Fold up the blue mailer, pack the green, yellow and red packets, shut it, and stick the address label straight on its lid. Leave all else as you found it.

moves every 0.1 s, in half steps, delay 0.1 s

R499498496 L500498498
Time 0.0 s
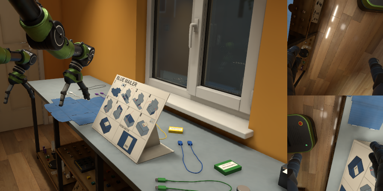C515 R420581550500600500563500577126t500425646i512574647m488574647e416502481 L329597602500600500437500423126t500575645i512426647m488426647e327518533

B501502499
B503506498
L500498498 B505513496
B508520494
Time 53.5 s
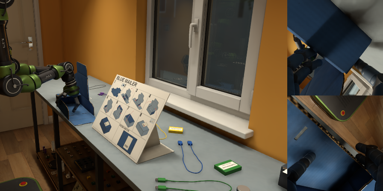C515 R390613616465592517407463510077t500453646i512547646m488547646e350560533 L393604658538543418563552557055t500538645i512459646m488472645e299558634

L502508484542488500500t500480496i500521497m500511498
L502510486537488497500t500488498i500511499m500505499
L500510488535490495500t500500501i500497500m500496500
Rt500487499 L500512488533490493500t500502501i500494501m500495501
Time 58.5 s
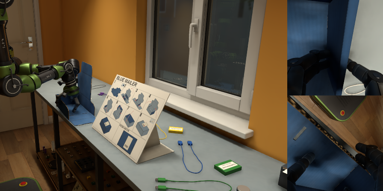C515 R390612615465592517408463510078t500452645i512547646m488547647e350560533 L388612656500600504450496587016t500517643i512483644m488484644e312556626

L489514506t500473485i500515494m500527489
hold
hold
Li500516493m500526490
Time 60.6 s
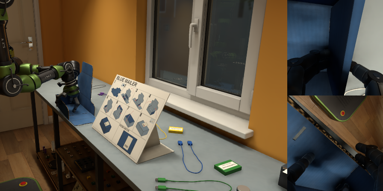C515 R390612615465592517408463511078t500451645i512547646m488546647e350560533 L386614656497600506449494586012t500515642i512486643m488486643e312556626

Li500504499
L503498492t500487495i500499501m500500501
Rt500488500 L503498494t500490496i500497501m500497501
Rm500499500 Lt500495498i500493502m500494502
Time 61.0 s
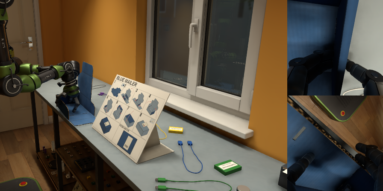C515 R390612615465592517408463511078t500451645i512547646m488546647e350560533 L386614656497600506449494586006t500513642i512490643m488490643e312556626

Lt500491496i500496501m500497501
L503500496t500487494i500505498m500505498
Rt500488500 L502500498t500482491i500511496m500511496
Lt500480489i500512495m500512495
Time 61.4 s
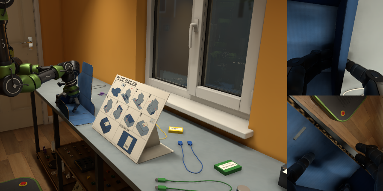C515 R390612615465592517408463511078t500452646i512547646m488547647e350560533 L386614656497600506449494586007t500513642i512488643m488489643e312556626

L503498496t500476486i500512494m500513494
L503498496
Rm500498499 L502498498t500474485i500515494m500516493
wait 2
L500498498i500516493
L500498500m500517492
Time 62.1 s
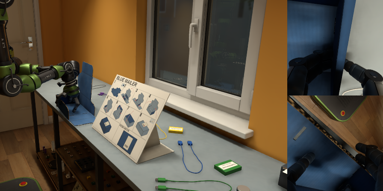C515 R390612615466592517408464511078t500452646i512547646m488547646e350560533 L386614657497600505449494586003t500510642i512490643m488490643e312556626

Rt500488500m500498500
hold
hold
hold
Rm500498501
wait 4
L500496498
hold
hold
R486480484499486504500
R479436475502474498500m500497500
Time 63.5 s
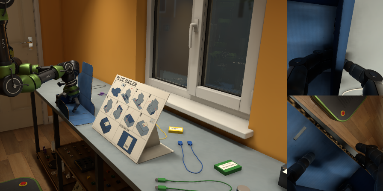C515 R390612615465592517408463511078t500452646i512547646m488547647e350560533 L386614657497600505450494586003t500510642i512490643m488490643e311556626

R473402476514474498500m500498499 Lt500476486i500517492
R471384490530486502500t500499499i500498500m500498499
R467404503547502513500t500510500m500499500
R463432515561514523500t500511500i500498500
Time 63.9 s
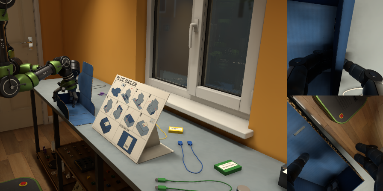C515 R386599612464591520407464497086t500442645i512546646m488544646e346560526 L386614657497600505450494586003t500510642i512490643m488489643e311556626

R464456523571520529500t500504500
R463472529574526531500t500508500i500491500m500493500
R463482533576528532500t500503500i500499500m500501500 L500500500
R460490537576528533500t500509500i500494500m500495500
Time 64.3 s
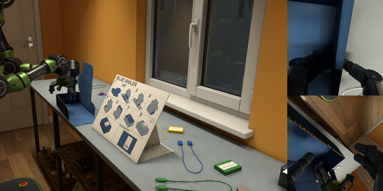C515 R381592617456572554412453491073t500452646i512542646m488541647e337558516 L386614657497600505450494586003t500510642i512490643m488489643e311556626

R458496540578530534500t500502500i500503500m500503500
R456500548576530533500i500503500
R454504562570528531500
R450508578561526527500m500502500
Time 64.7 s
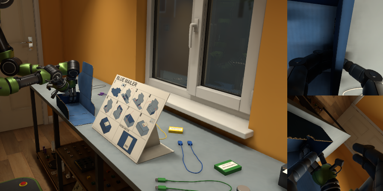C515 R374590625456535583420443482070t500455646i512543646m488543647e331555507 L386614657497600505450494586003t500510642i512490643m488489643e311556626

R447512599542518518500
R443512609
R455514588512504504500 L498502500
R470520554 L498502500
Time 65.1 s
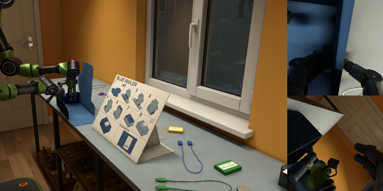C515 R366591641462511592424439476072t500455646i512544646m488544647e339556508 L386614657497600505450494586003t500510642i512490643m488489643e312556626

R485528520 L498504500
R496532501
R499536494 L498504500
R499544490t500497500 L498504500
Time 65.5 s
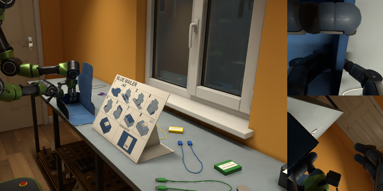C515 R365594644463509592424440475069t500458645i512544646m488544647e341557511 L386614657497600505450494586003t500510642i512490643m488489643e312556626

R498542490t500494500
R493538491t500491500 L498504500
Rt500487500
Rt500484500
